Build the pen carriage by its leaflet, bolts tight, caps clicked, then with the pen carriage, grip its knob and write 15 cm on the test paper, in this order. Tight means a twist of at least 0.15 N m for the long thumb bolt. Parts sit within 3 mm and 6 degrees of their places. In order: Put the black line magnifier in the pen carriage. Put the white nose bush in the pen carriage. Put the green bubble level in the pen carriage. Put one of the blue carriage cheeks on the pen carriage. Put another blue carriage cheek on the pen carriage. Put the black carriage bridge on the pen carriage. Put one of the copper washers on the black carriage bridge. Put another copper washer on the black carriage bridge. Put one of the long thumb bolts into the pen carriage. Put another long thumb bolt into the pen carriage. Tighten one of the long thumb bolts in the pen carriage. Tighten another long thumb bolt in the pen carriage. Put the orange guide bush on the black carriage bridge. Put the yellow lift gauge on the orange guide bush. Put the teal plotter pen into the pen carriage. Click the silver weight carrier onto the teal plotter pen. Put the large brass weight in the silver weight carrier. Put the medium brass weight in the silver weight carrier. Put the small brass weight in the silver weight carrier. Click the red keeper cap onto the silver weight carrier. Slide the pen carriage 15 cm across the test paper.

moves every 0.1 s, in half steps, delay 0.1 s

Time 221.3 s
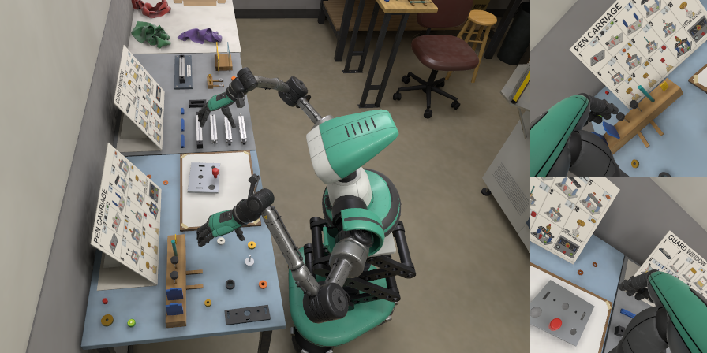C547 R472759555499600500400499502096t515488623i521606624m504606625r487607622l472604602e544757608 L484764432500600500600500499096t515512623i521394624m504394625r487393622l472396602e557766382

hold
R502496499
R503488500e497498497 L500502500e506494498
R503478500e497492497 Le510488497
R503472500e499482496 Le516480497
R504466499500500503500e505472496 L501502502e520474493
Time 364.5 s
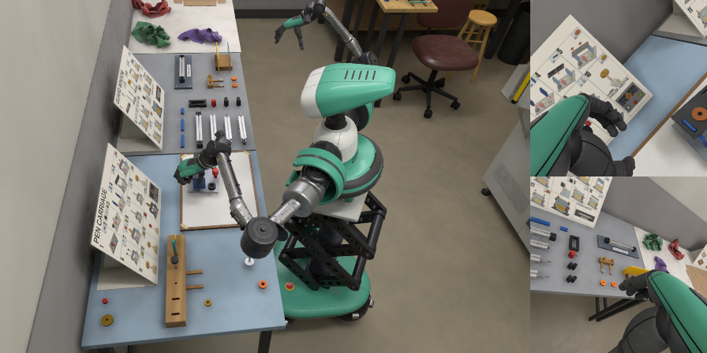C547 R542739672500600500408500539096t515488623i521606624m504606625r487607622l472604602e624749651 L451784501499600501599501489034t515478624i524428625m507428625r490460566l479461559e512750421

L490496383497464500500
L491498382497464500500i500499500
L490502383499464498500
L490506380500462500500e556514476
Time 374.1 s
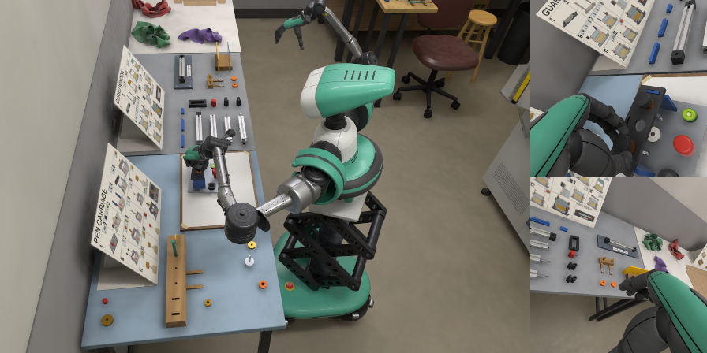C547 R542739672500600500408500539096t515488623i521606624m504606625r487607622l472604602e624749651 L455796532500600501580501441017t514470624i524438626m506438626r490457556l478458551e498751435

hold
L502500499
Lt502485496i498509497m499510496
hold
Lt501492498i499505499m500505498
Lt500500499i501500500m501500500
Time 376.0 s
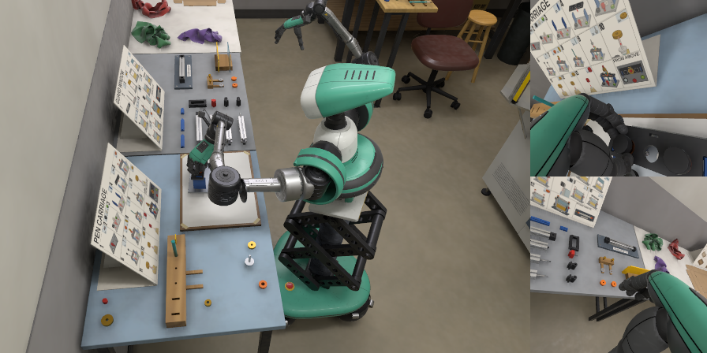C547 R542739672500600500408500539096t515488623i521606624m504606625r487607622l472604602e624749651 L455797532500600500570500572023t515473624i524435625m507436625r490459566l479461559e483743467

L502498499500520500500t501496499m500501499e508470488
L502500499500550500500t501489498i499503499m500504498r500500498l501500498
L502498499500584500500t502484496i499506498m499507497r500500497e521488432
L502500499500606500500l501500497
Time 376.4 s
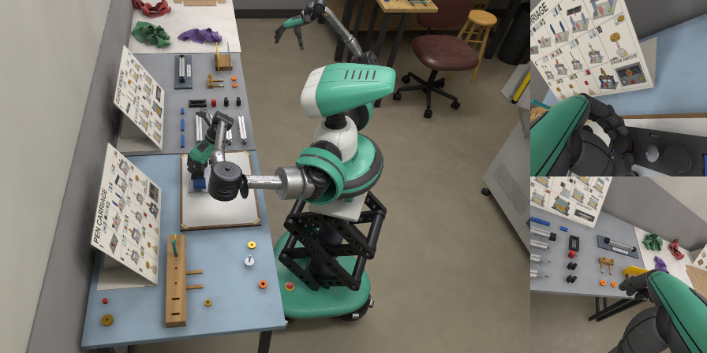C547 R542739672500600500408500539096t515488623i521606624m504606625r487607622l472604602e625749651 L455797532500600500584500555019t516472624i523437625m507438624r490459565l479461558e486739460

L502498499500616500500t500486496i499506498r500500497
L502498499500618500500r500500497l501500497
L502498499501618502500i499507498
L502498499503614500500t499487497r500499497l500500498
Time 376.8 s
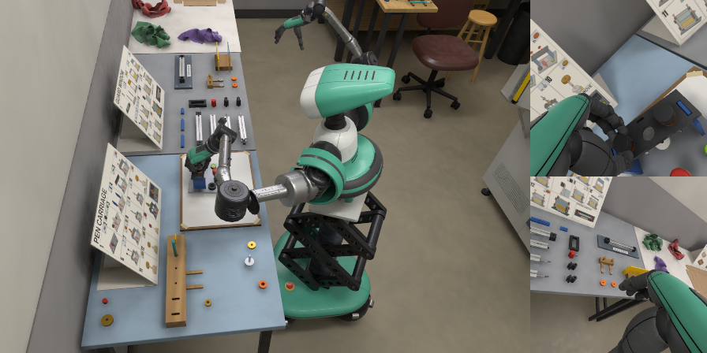C547 R542739672500600500408500539096t515488623i521606624m504606625r487607622l472604602e624749651 L455797532500600499598499480018t516470623i523437625m506438624r490460561l479461555e494743441

L500498497503608500500l500500498e539516444
L500496497503604500500
L499498498501600502500t499488497m500507498r500499497l500499498
L499498498503598500500
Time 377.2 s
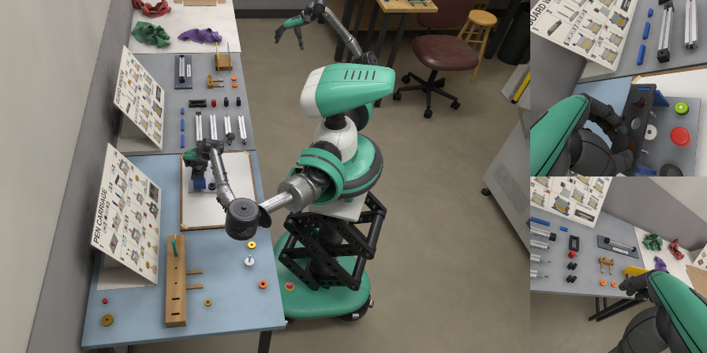C547 R542739672500600500408500539096t515488623i521606624m504606625r487607622l472604602e624749651 L455797532501600499558499419017t516469624i523436625m506438625r490459559l479461553e499746434

L499498498503600500500
L497500497503602500500
L497500497500608500500t498489496r500499499l500499499e463504552
L499500498500612500500
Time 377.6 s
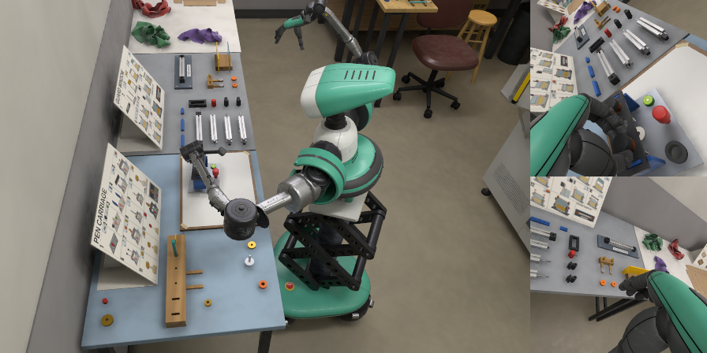C547 R542739672500600500408500539096t515488623i521606624m504606625r487607622l472604602e625749651 L455797532500600500493500400017t516469624i523436625m506438625r490458557l478460551e494748440

L499500498500616500500e452498588
L499500498500618500500
L499500498499618498500
L500500500499618498500e467500609
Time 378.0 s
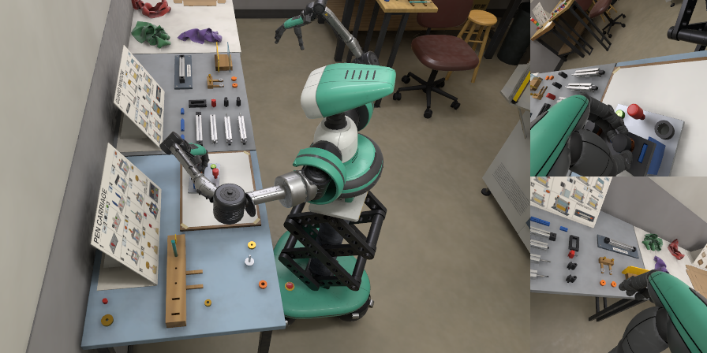C547 R542739672500600500408500539096t515488623i521606624m504606625r487607622l472604602e625749651 L455797532499600500423499436018t515470624i523437625m506438625r490457556l478459551e485748458

L500500500499604498500
L500500500499584498500
L500500500497554500500
L500500500498526501500
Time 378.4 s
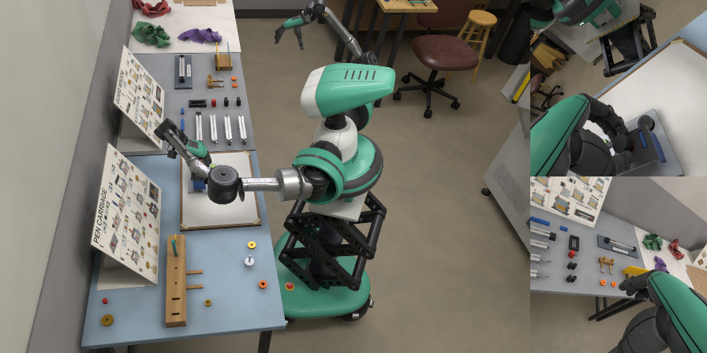C547 R542739672500600500408500539096t515488623i521606624m504606625r487607622l472604602e624749651 L455797532500600501400500496018t515470624i523437625m506438625r490457556l478459551e482748473

hold
hold
L499500498500498500500t499491498i500505499m500505498
L499500498500496500500t500498500i500501500m500502500
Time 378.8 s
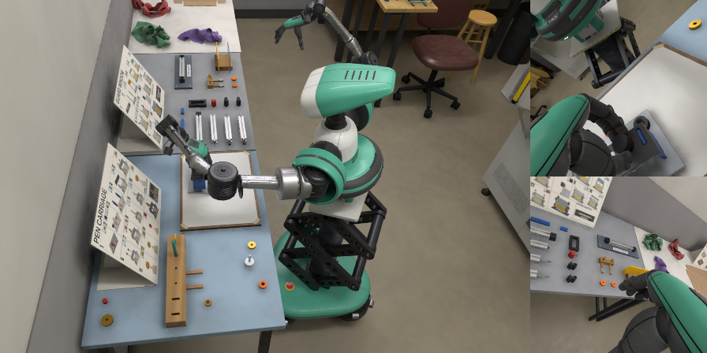C547 R542739672500600500408500539096t515488623i521606624m504606625r487607622l472604602e624749651 L455797532500600500400500502018t515470624i523437625m506438625r490457556l478459551e482748473

L500500500500490500500t500501500i500499500m500499500
L500500500500478500500t500501500i500499500m500499500e501496486
L499502498500442500500t500502500i500498500m500498500
L499500498500406500500t500502500i500497500m500498500e517500418
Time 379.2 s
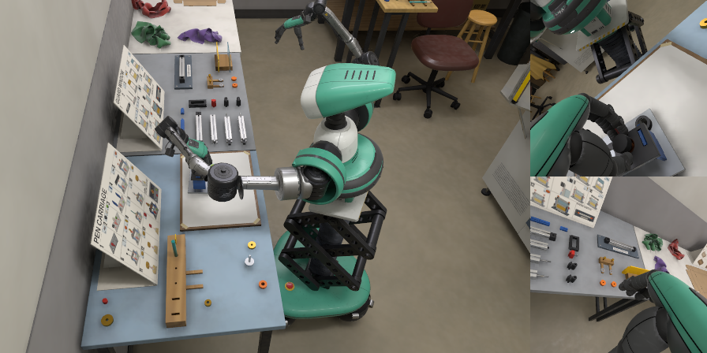C547 R542739672500600500408500539096t515488623i521606624m504606625r487607622l472604602e624749651 L455797532500600500400500491021t514472624i524435625m506436625r490457556l478459551e482748472

L500500497502386499500t500503500i499497500m500497500
L502496499502382499500t500501500e536496391
L502496499503380500500t500501500i500499500m500497500r500501502l500501501
L502496499503380500500r500501504l501502505
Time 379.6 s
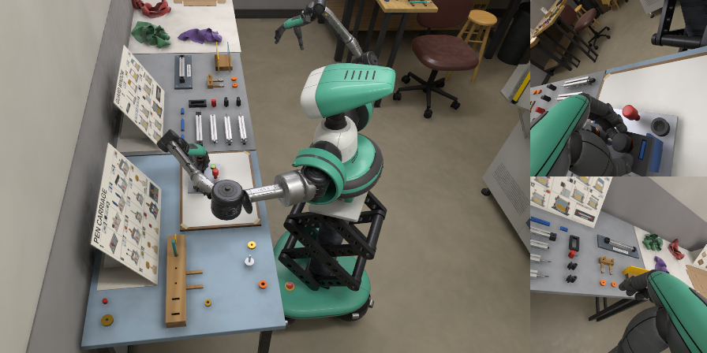C547 R542739672500600500408500539096t515488623i521606624m504606625r487607622l472604602e624749651 L454797532500600499435499424027t514474624i523432625m506433626r490457556l478459551e486748455

L502498499503384500500t501501500i501499500l500501504e549488416
L503496500503390500500r500501506l500501503
L503496503503396500500m501499500l500500504
L504498502503402500500r500501505
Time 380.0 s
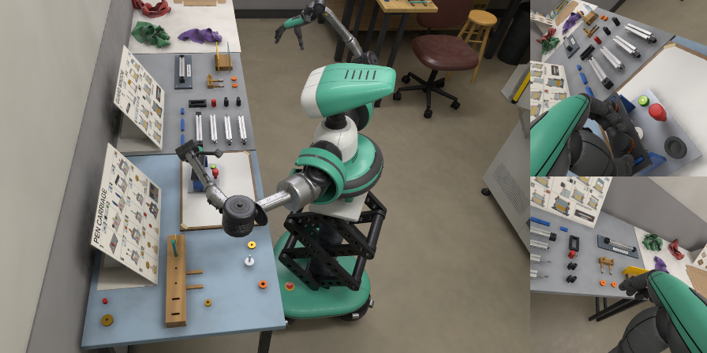C547 R542739672500600500408500539096t515488623i521606624m504606625r487607622l472604602e625749651 L455797532500600499508499400029t515475624i524431625m506431626r490459562l478461555e496746438

L501498502501406502500r500500502l501500504
L501498502501406502500r500500502l501500502
L501498502500404500500
L501500502500398500500
